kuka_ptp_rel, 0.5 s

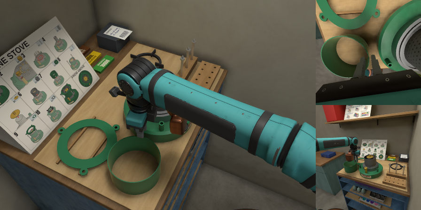R joints 27 -8 106 0 82 157, 514 -232 130, 0 0 -100, -8 -100 0, 18. Camera 366 248 827, 13 -64 -75, -98 -20 0

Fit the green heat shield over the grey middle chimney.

PTP_REL {A1 -0.02, A2 0.38, A3 4.41, A4 0.00, A5 -4.79, A6 0.00}
